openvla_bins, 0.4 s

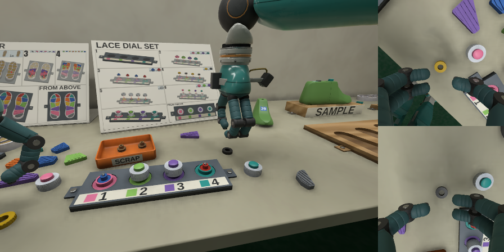R 91 15 373, 1 93 37, 17 36 -92, 30, tips 0 -24 130, 12 23 131, -12 23 131. L -252 84 202, 1 93 38, 52 -33 79, 30, tips 0 24 130, 12 -23 131, -12 -23 131. Base. Head -15 22. Camera 1055, 0 -93 -37

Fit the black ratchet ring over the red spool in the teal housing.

128 135 131 128 128 128 60 128 128 128 128 128 128 128 128 128 127 135 130 128 128 128 60 128 128 128 128 128 128 128 128 128 128 128 128 128 128
